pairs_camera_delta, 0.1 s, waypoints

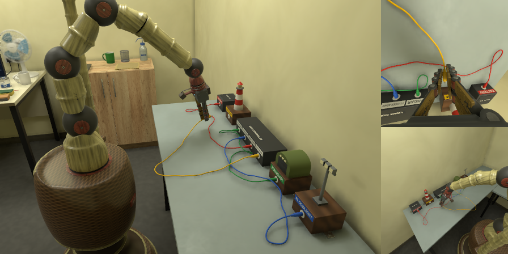R 72 -52 1347, 21 70 68, -35 -59 72, 10. Base. Camera 1452, -1 -89 -46

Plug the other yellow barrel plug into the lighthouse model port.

position x=+2 y=-6 z=+16 rotation rx=+3.9 ry=-1.7 rz=+6.3 grip=-10 | base forward=+0 left=+0 turn_left=+0.0
